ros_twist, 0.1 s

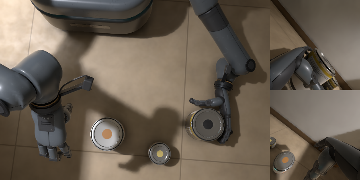R 594 11 319, 0 0 -100, 100 0 0, 96, tips 17 -13 122, 29 106 124, 6 107 125, -18 107 121. L 535 416 74, 64 -77 -3, -77 -64 0, 96, tips 17 37 106, 32 -130 107, 6 -131 107, -21 -131 104. Camera 582 182 1023, -15 -1 -99, -8 100 0

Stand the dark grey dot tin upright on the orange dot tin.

right_twist: {linear: {x: 0.000, y: 0.000, z: 0.000}, angular: {x: 0.00, y: 0.00, z: 0.00}}
right_gripper: {position: 0.096}
right_thumb: {thumb_x: 0.000, thumb_y: 0.000, thumb_z: 0.000}
right_index: {index_x: 0.000, index_y: 0.000, index_z: 0.000}
right_middle: {middle_x: 0.000, middle_y: 0.000, middle_z: 0.000}
right_ring: {ring_x: 0.000, ring_y: 0.000, ring_z: 0.000}
left_twist: {linear: {x: 0.000, y: 0.000, z: 0.000}, angular: {x: 0.00, y: 0.00, z: 0.00}}
left_gripper: {position: 0.096}
left_thumb: {thumb_x: 0.000, thumb_y: 0.000, thumb_z: 0.000}
left_index: {index_x: 0.000, index_y: 0.000, index_z: 0.000}
left_middle: {middle_x: 0.000, middle_y: 0.000, middle_z: 0.000}
left_ring: {ring_x: 0.000, ring_y: 0.000, ring_z: 0.000}
